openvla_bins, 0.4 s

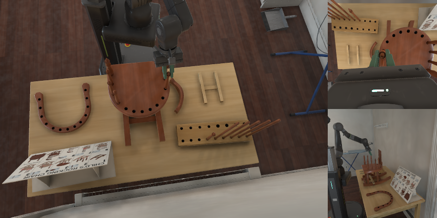R 19 -146 1005, 3 63 77, -97 21 -14, 18. Base. Camera 1303, 7 -31 -95

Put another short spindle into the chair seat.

127 134 146 129 128 128 0 128 128 128
